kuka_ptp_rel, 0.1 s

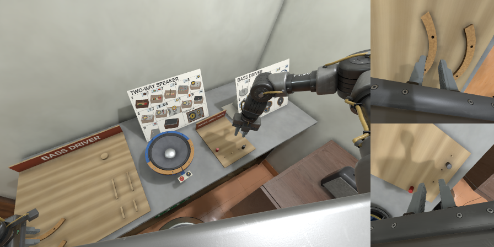R joints 90 41 -122 96 -58 -3 -13, 504 -343 132, 0 0 -100, -40 -92 0, 26. L joints 65 86 -121 112 -36 -20 36, 224 538 56, 0 0 -100, -94 -34 0, 26. Torso joints 875. Base. Camera 124 -11 764, 61 -9 -79, -15 -99 0

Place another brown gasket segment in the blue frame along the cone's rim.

R: PTP_REL {A1 0.02, A2 0.01, A3 0.01, A4 0.07, A5 -0.02, A6 -0.04, A7 0.05}
L: PTP_REL {A1 -0.01, A2 0.02, A3 -0.02, A4 -0.01, A5 0.05, A6 0.02, A7 -0.04}
